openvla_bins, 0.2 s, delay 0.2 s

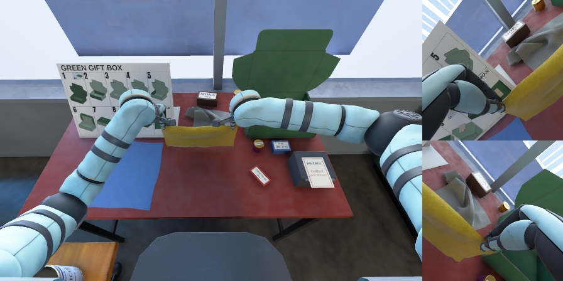R 76 -53 656, 0 58 81, -1 -81 58, 0, tips 13 35 106, 14 47 106, 5 37 53. L -166 -54 657, 1 58 81, 0 81 -58, 0, tips 12 -33 106, 14 -45 106, 6 -38 53. Base. Head 0 52. Camera 1464, 0 -58 -81

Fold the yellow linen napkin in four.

128 119 132 128 128 128 0 128 128 128 128 128 128 128 128 128 129 120 131 129 128 128 0 128 128 128 128 128 128 128 128 128 128 128 128 128 128
